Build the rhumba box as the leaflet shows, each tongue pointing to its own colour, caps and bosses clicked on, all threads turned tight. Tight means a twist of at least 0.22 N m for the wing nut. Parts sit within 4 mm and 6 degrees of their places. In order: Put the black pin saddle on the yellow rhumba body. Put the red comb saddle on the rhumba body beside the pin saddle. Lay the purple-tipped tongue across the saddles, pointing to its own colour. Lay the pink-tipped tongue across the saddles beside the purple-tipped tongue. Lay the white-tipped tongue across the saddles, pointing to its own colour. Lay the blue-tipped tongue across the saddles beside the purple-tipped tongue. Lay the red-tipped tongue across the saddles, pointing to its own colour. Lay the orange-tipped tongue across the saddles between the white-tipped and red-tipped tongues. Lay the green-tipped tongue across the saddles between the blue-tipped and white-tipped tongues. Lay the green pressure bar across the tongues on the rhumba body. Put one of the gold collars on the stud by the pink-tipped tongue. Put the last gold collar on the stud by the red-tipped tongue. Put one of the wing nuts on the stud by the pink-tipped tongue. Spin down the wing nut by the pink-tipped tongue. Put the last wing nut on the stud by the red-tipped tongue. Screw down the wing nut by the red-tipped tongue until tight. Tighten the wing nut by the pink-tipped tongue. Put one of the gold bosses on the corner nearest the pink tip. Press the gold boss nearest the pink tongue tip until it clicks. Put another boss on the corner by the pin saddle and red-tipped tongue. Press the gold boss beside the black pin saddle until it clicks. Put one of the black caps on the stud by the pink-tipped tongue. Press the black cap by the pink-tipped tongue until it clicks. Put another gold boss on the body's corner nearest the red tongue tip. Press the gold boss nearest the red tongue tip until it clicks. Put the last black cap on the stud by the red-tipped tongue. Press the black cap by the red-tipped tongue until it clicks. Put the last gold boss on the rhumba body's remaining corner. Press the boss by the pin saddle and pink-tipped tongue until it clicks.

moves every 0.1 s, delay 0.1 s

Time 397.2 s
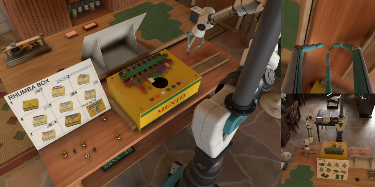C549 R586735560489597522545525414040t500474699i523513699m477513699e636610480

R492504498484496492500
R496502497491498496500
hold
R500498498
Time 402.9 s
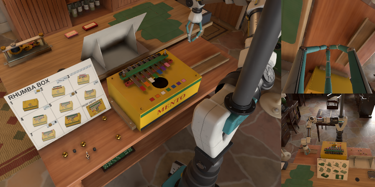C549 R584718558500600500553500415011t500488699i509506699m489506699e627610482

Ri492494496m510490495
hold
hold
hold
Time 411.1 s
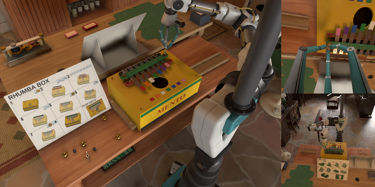C549 R537689501500600500402500479011t500487699i510505699m490506699e625641489

hold
hold
hold
hold
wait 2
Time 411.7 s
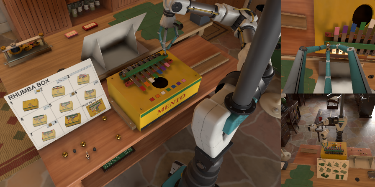C549 R536691501500600500402500479011t500487699i510505699m490506699e624643489

R500502497502500499500
R500506496503500498500
R500511496503500497500
R500514497
R500515498
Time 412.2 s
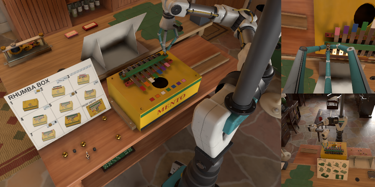C549 R536694501502600502402502479011t500487699i510505699m490506699e624643489

R500514498
hold
hold
Rt499511496i493495497m511488495
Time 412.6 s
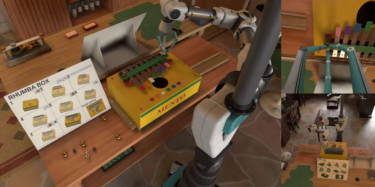C549 R536698501502600502402503479011t500488699i510505699m490506699e623645489

Rt499513495i491494496m512487493
Rt499514495i490493496m514485493
Rt499513495i489493495
R500500499500503500500t499513495
R500500499500517500500t499513495
R500499499500534500500t499513496
R500499500500553500500e500498500
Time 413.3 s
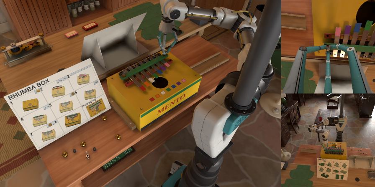C549 R536698501502600503401503483010t500488698i509505699m490506699e623645489

R500499500500566500500
R500499500500574501500
R500500500500578501500
R501500500500580500500e502499500
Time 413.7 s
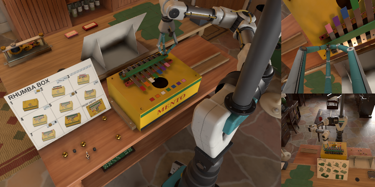C549 R536698501503600501406503534010t500488699i509505699m490506699e623644489

R501499500500580500500
R501499500500580500500t499513496i490495496m513484493
R502499499500580500500
R502499499500581500500e508498498
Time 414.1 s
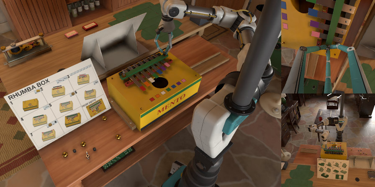C549 R536698501502600498474502597010t500488699i509505699m490506699e623644489

R502500499500581500500
R502500498500580500500
R502500498501576500500
R501499498500556500500
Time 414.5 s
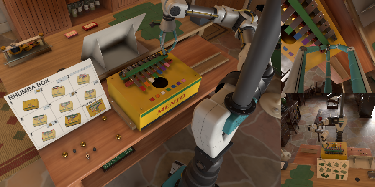C549 R536698501500600497547503588010t500488699i510504699m490506699e625644489

R501499498500533500500
hold
hold
hold
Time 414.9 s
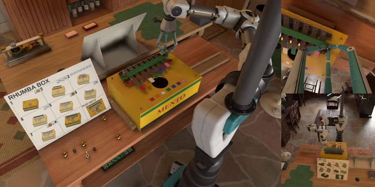C549 R537698501499600497588503547010t500488699i510504699m490506699e626644489

hold
R500499497502500499500t499510496i492497497m510489495
R499499496503500498500t500503499i497499499m503496499
R499497496t500499500i501500500m499500500
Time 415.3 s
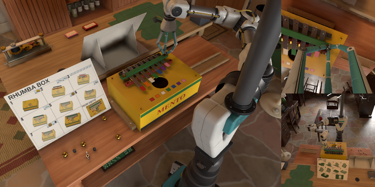C549 R537698501499600498589502546010t500487699i510504699m490506699e626644489

R499496497t500499500i501501500m499500500
R500495497t500498500i501501500m498500500
R501494498501500500500t500498500i501501500m497500500
R501493501t500495500i505503500m493502500
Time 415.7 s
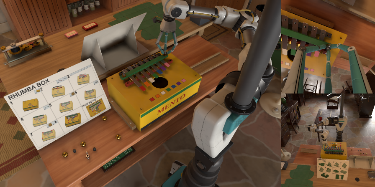C549 R537697501500600500589500546015t500485699i512506699m489508699e626643489

R501494505t500489500i510506500m487506500
R502495509t500486500i513508500m485508500
R504497513i510507500m491506500
R508497515m496502500
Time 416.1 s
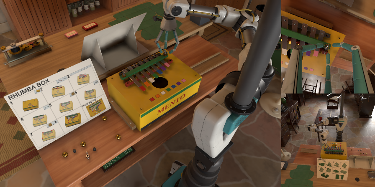C549 R537696503500600500589500546044t500471699i524513699m474515699e626643489

R513498516e510497498
R518498513
R522498509500499500500
R524497502t500502500
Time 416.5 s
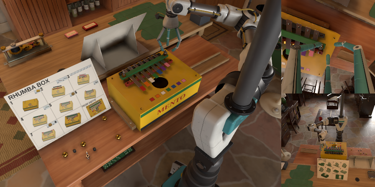C549 R541696508500600500589500546052t500466699i527516699m473515699e628642488

R524498495500498500500t500504500
R519498487t500505500
R513499480500498500500t500506499
R503500476500497499500t500505499
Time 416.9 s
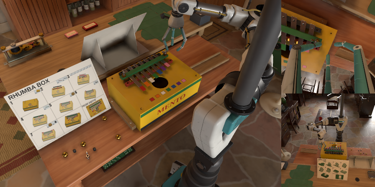C549 R548695507500600500588500547050t500468700i527516699m473515699e635642487

R495500476500497499500
R486500480500497499500
R479501487500497500500t500496501
R478501496500497500500t500494501
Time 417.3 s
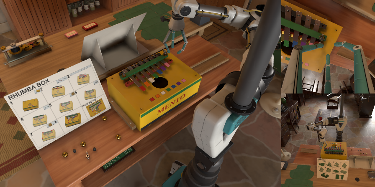C549 R546695501500600500587500549045t500475698i527516699m473515699e635642486

R478501503t500493501
R482500510500498500500t500492502
R487499515500498500500t500494501
R494498518500498500500t500495501
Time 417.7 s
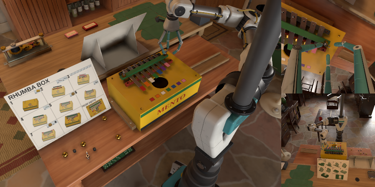C549 R540696502500600500586500552050t500469700i527516699m473515699e629643488

R500498518501498500500
R507498517501498500500
R512498515501498500500t500502500
R517498510500498500500
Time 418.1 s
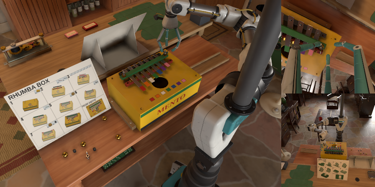C549 R540696508500600500584500554053t500463700i527516699m473515699e627643489

R520498503500498500500t500505499
R521498495500498500500t500507499
R520498487500497500500t500508498e523497493
R514499480t500508498
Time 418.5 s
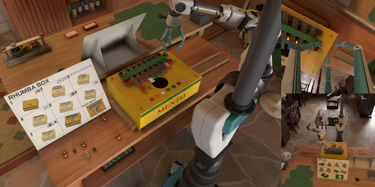C549 R545696509500600500583500556052t500465700i527516699m473515699e632643487

R506500476500497500500t500505499
R496500475t500503500
R487501479500497500500t500499501
R481501486t500496501
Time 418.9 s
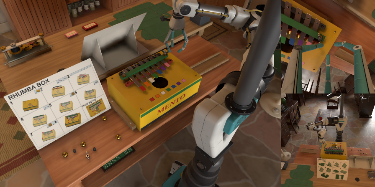C549 R548696504500600500582500558046t500474698i527516699m473515699e636642486

R478501493500497499500t500494501
R478501502t500492502
R481501508500497499500t500492502
R486499514t500493501
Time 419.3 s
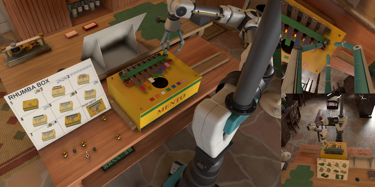C549 R541696502500600500580500560048t500471699i527516699m473515699e631643488

R492498517500498500500t500495501
R498498518501498501500
R504498518501498501500
R511498515501498500500t500502499
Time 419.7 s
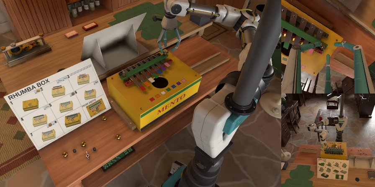C549 R539696507500600500578500562053t500464701i527516699m473515699e626643489

R516498511500498500500t500503499
R520498504500498500500t500505499
R521498497500498500500t500507499
R520498489500498500500t500508498
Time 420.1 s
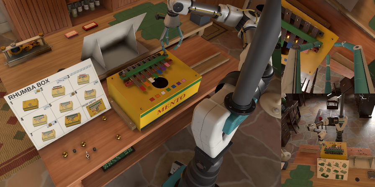C549 R542696510500600500577500564054t500462700i527516699m473515699e629643488

R516499482500497500500t500509498
R507500477t500506499
R499501475500497499500
R489501478500497499500t500499501
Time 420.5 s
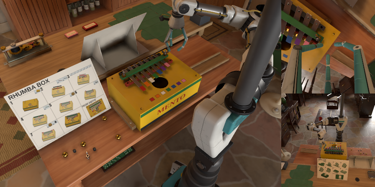C549 R547696506500600500575500566046t500474698i527516699m473515699e635643486

R482501484t500496501e487498504
R478501491500497500500t500494501
R477501499t500492502
R480501506500498500500t500491502
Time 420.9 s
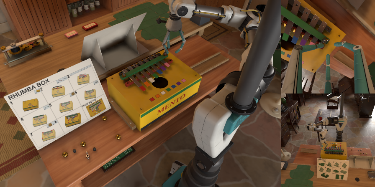C549 R543696502500600500573500568046t500475698i527516699m473515699e632643487

R484499512500498500500t500493502
R491498516500498500500t500494501
R496498518500497500500
R503498518
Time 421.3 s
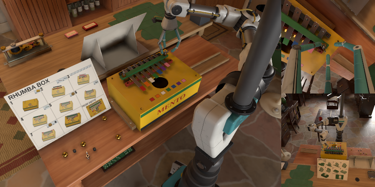C549 R538697505500600500572500569052t500466700i527516699m473515699e627643489

R509498516501498500500t500502499
R515498512501498500500t500504499
R519498507501498500500t500506499
R520498500500498500500t500508499
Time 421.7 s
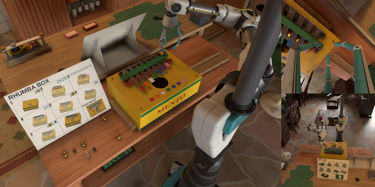C549 R540696510500600500570500571054t500462700i527516699m473515699e627643489

R518498494500498500500t500509499
R514498492500498500500t500509499
R509497491
R505490493
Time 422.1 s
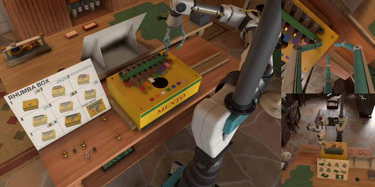C549 R546696510500600500569500573048t500471699i527516699m473515699e632643487

R502483494
R500483497t500498500
R500488498t500497500
R500494498t500497500
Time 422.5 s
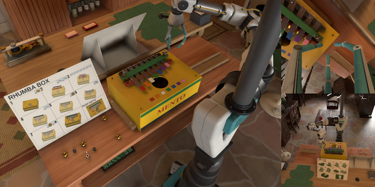C549 R547693509500600500568500573048t500472699i527516699m473515699e633642487

hold
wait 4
R499499499
hold
hold
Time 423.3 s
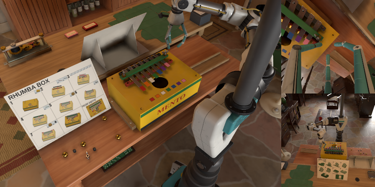C549 R547692509500600500568500573050t500469699i527516699m473515699e633642487

hold
hold
R500489498
R500481498
R500476498
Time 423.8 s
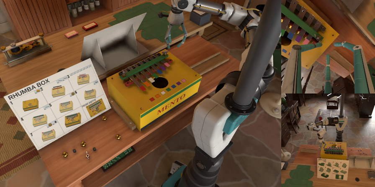C549 R546691509500600500568500573050t500469699i527516699m473515699e633641487

R500478498
R500484499
hold
hold
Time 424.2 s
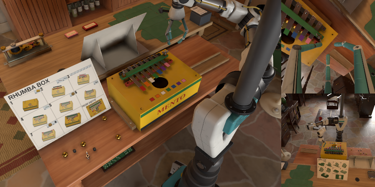C549 R546685509500600500568500573050t500469699i527516699m473515699e632639487

hold
hold
hold
B498506500
B493516500
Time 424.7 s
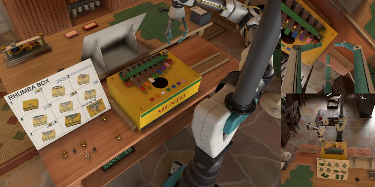C549 R546684509500600500568500573050t500469699i527516699m473515699e631639487

B488529500
R496496493 B484541500
B480551500
B477557500
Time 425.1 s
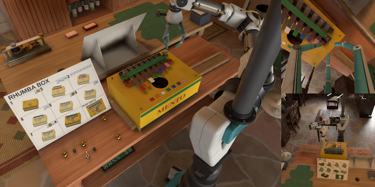C549 R541684497500600500568500573050t500469699i527516699m473515699e625639478

B476560501
B476560501
B476559500
B477555500
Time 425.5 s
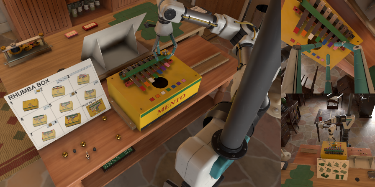C549 R527684471500600500568499574050t500469699i527516699m473515699e613639454

B479550500
B483542500
B487532500
B492520500
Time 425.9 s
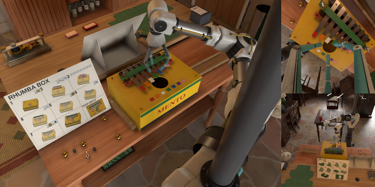C549 R518684453500600500568500573050t500469699i527516699m473515699e604639433

B496509500
hold
hold
hold
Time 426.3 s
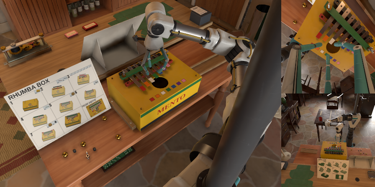C549 R516684449500600500568500573050t500469699i527516699m473515699e602639427

hold
hold
hold
hold
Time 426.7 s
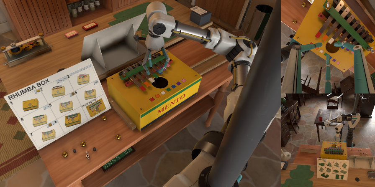C549 R517684449500600500568500573050t500469699i527516699m473515699e602639427

hold
hold
hold
R497492495500497500500t500504500i496498500m504498500e499494500
R493487490500493500500e497487500
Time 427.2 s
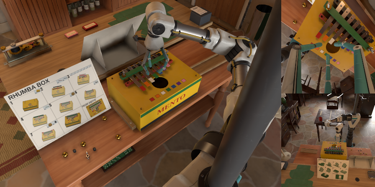C549 R516684449500600500568500573050t500469699i527516699m473515699e601639427

R482493480500483500500t500504500i496498500m504498500
R472506469500472500500t500500501i500499500m501500500
R464520459500463500500t500512497i486491496m515491496
R458528454500458500500t500502500i499499500m501499500
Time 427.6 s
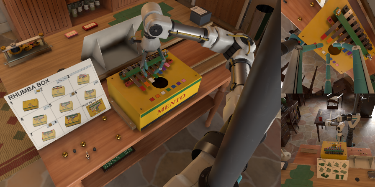C549 R511683443500600500552500585040t500474700i523513699m477513699e598636428

R456531451500456500500t500510497i488494497m511493497
R455532449500455500500t500495501i505504502m494504502e463513506
R454532450500455500500i505503502e461513505
R455532449500454500500t500494502e457513503
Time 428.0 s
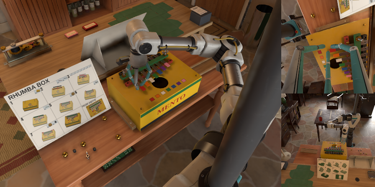C549 R499692430500600500514500599021t500482697i514508697m486508697e588640430

R455532449500454500500e457515502
R455532449500454500500
R455533449499454500500
R454532450499454501500
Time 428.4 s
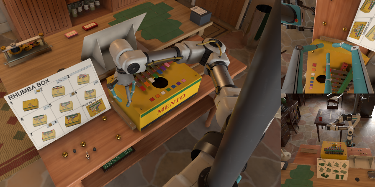C549 R483704413501600501459500591036t500476699i521512700m479512699e573644431

R454532450499454501500
R455532450500455501500
R455532449500455500500
R455532449500454500500e446516483
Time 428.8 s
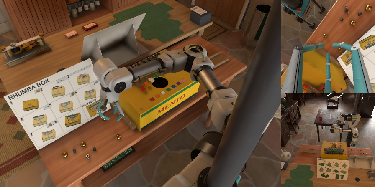C549 R469714398500600500421500561036t500476699i521512700m479512699e556650429

R454532450500454500500e448515481
R455532450500454501500e448514478
R455532450500455501500e449515475
R456531451500456501500e451515473
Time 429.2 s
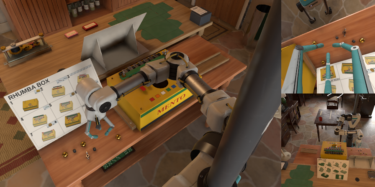C549 R455724382501600500401501516036t500476699i521512700m479512699e539655423

R461529456500460501500e456514473
R467526463500466501500e464512476
R478523474500476501500
R487519484500486501500
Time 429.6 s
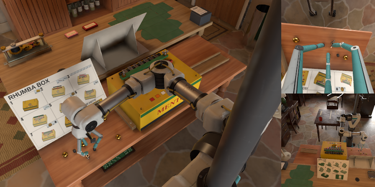C549 R443734369501600500403501474036t500476699i521512700m479512699e524659414

R494512493
hold
hold
R500500499
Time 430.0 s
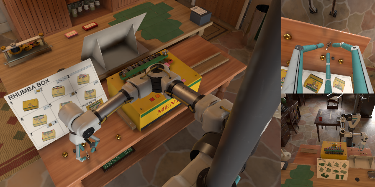C549 R440738367500600500406500466036t500476699i521512700m479512699e521661411

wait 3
R500505498
R500512497
R500518497
R500519497
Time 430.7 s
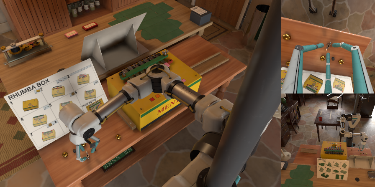C549 R440739367500600500406500466036t500476699i521512700m479512699e521662411

R500516498
R500512499
R500507499
hold
